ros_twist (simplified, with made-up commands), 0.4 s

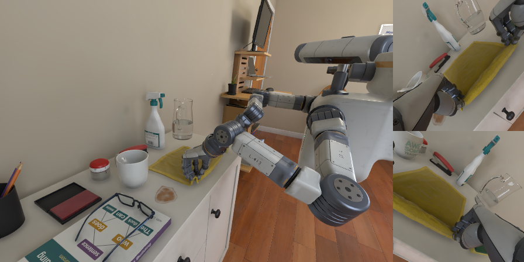R 406 147 43, 6 0 -100, 100 1 6, 0, tips 14 37 124, 21 50 126, 3 50 125, -13 47 122, -28 49 109. L 397 367 42, 6 -2 -100, -96 26 -6, 0, tips 16 -40 124, 21 -54 126, 4 -52 126, -13 -47 122, -28 -50 110. Camera 145 854 396, 45 -83 -34, -87 -49 5

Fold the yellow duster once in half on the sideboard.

right_twist: {linear: {x: 0.131, y: 0.000, z: 0.145}, angular: {x: -0.01, y: 0.02, z: 0.30}}
right_gripper: {position: 0.000}
right_thumb: {thumb_x: 0.000, thumb_y: 0.000, thumb_z: 0.000}
right_index: {index_x: 0.000, index_y: 0.000, index_z: 0.000}
right_middle: {middle_x: 0.000, middle_y: 0.000, middle_z: 0.000}
right_ring: {ring_x: 0.000, ring_y: 0.000, ring_z: 0.000}
right_little: {little_x: 0.000, little_y: 0.000, little_z: 0.000}
left_twist: {linear: {x: 0.138, y: -0.005, z: 0.146}, angular: {x: -0.01, y: 0.02, z: 0.00}}
left_gripper: {position: 0.000}
left_thumb: {thumb_x: 0.000, thumb_y: 0.000, thumb_z: 0.000}
left_index: {index_x: 0.000, index_y: 0.000, index_z: 0.000}
left_middle: {middle_x: 0.000, middle_y: 0.000, middle_z: 0.000}
left_ring: {ring_x: 0.000, ring_y: 0.000, ring_z: 0.000}
left_little: {little_x: 0.000, little_y: 0.000, little_z: 0.000}
